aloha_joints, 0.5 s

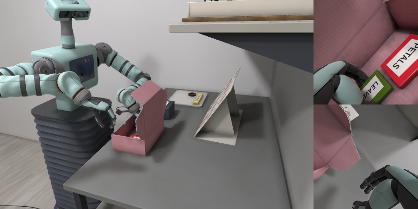R joints 21 98 -16 133 74 -60 71, 434 -318 201, 17 3 -98, 98 12 17, 26, tips 13 20 104, 18 59 106, 4 58 106. L joints 60 20 -71 102 57 -112 123, 438 -31 16, 0 0 -100, -100 0 0, 44, tips 13 -9 104, 17 -66 105, 3 -66 106. Torso joints 278. Base. Camera 881 -917 578, -35 85 -39, 93 37 -3
[1.048, 0.355, -1.236, 1.786, 1.001, -1.958, 2.151, 0.55, 0.013, -0.009, 0.104, 0.017, -0.066, 0.105, 0.003, -0.066, 0.106, 0.365, 1.702, -0.272, 2.329, 1.296, -1.043, 1.244, 0.32, 0.013, 0.020, 0.104, 0.018, 0.059, 0.106, 0.004, 0.058, 0.106, 0.278, 0.000, 0.000, 0.000]

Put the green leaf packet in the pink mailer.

[1.048, 0.355, -1.237, 1.784, 0.999, -1.954, 2.149, 0.57, 0.013, -0.008, 0.104, 0.017, -0.068, 0.106, 0.003, -0.067, 0.106, 0.365, 1.701, -0.273, 2.328, 1.296, -1.043, 1.244, 0.32, 0.013, 0.019, 0.105, 0.018, 0.059, 0.106, 0.004, 0.058, 0.106, 0.278, 0.000, 0.000, 0.000]
